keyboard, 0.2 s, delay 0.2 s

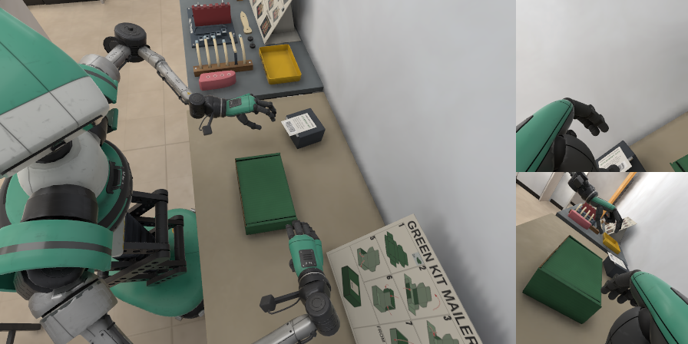R 106 708 184, -2 94 34, -8 -34 94, 88, tips 15 -5 124, 21 98 125, 4 98 125, -13 99 121, -28 98 106. L 36 670 585, 70 71 0, -71 69 -12, 46, tips 15 -18 124, 23 -77 126, 6 -81 125, -10 -40 67, -21 -39 60. Base. Camera 1645, 2 86 51, 100 -2 0

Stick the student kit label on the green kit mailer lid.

L> d17 f33 w15 k1 q1 l6 x13 thumb 0 -3 0 index 0 3 0 middle 0 2 0 little 0 0 -1
